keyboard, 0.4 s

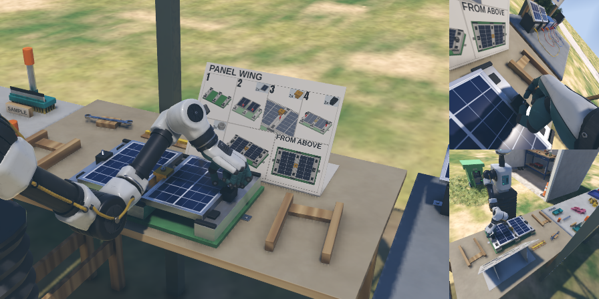R 28 737 1185, 0 100 0, 98 0 -18, 7, tips 17 31 106, 18 62 108, 7 43 65, -10 41 58, -22 41 52. Base. Camera 811, 1 47 88, 100 -2 0

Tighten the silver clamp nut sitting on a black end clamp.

> d1 r1 q45 z2 thumb 0 1 0 index -1 1 0 middle 0 0 8 ring 0 -1 5 little -1 -1 4
